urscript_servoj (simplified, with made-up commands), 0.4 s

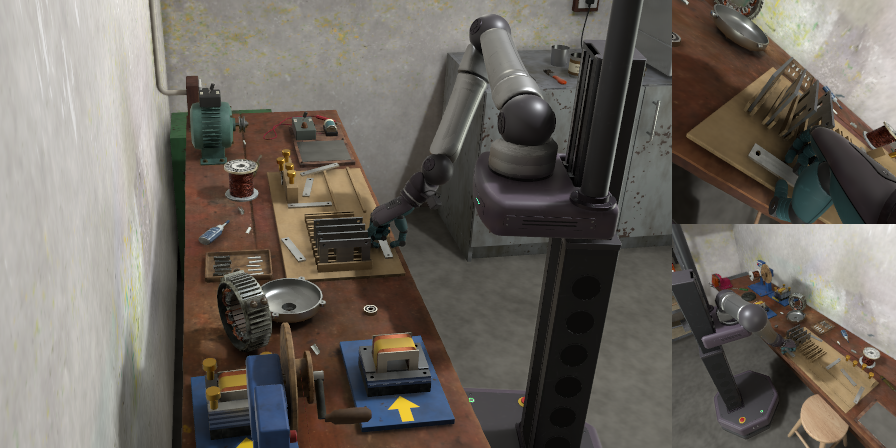R joints 82 74 31 130 -21 -27 -65, 342 -127 5, 5 0 -100, 98 19 5, 13, tips 17 27 106, 17 67 108, 6 43 75, -10 40 66, -21 39 60. Torso joints 737. Base. Camera 387 1650 994, 4 -89 -46, -100 -5 2
servoj([1.4292, 1.2873, 0.5457, 2.2665, -0.3689, -0.4757, -1.1372])
rq_move(220)
set_thumb([0.017, 0.027, 0.106])
set_index([0.017, 0.067, 0.108])
set_middle([0.006, 0.043, 0.075])
set_ring([-0.010, 0.040, 0.066])
set_little([-0.021, 0.039, 0.060])
set_torso([0.737])
set_base([0.000, 0.000, 0.0000])

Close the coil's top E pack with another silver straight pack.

servoj([1.4257, 1.2950, 0.5435, 2.2614, -0.3696, -0.4789, -1.1379])
rq_move(237)
set_thumb([0.018, 0.031, 0.107])
set_index([0.018, 0.061, 0.108])
